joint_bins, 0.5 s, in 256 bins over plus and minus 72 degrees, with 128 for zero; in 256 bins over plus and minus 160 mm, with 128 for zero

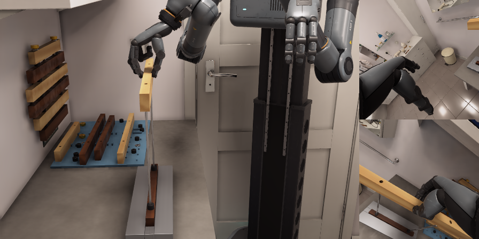R joints 33 5 -25 95 -21 -112 79, 604 -142 401, 10 4 -99, 55 -83 2, 16, tips 16 29 123, 25 62 125, 6 62 124, -14 43 57. L joints 20 8 -12 128 -10 -115 30, 509 216 464, 0 0 -100, -94 -33 0, 96, tips 17 13 122, 29 -106 123, 6 -107 125, -18 -107 121. Torso joints 897. Camera 1424 490 627, -79 -51 -33, -54 84 -2

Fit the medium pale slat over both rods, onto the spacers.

126 128 127 127 127 130 129 4 128 128 128 128 128 128 128 128 128 128 128 128 128 128 128 128 128 128 128 255 128 128 128 128 128 128 128 128 128 128 128 128 128
